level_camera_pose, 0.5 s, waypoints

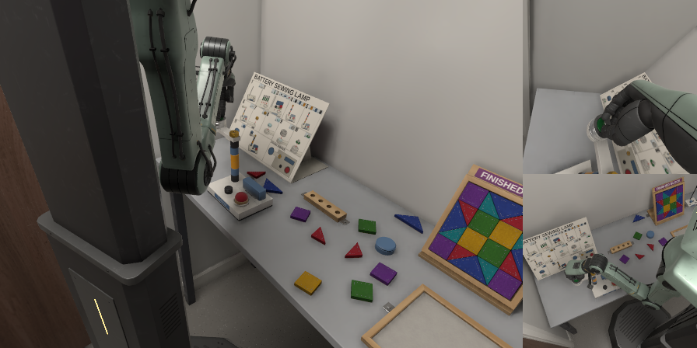R -130 461 1067, -1 100 3, 2 -3 100, 5, tips 20 43 148, 31 69 150, 8 65 149, -13 51 67. Base. Camera 704, 1 54 84, 100 -2 0
R467615517499600503502497600005t500500500i500500500m500500500r500500500 B500500500

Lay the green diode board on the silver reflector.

R467615517499600503502497600009t500499500i500502500m500502500
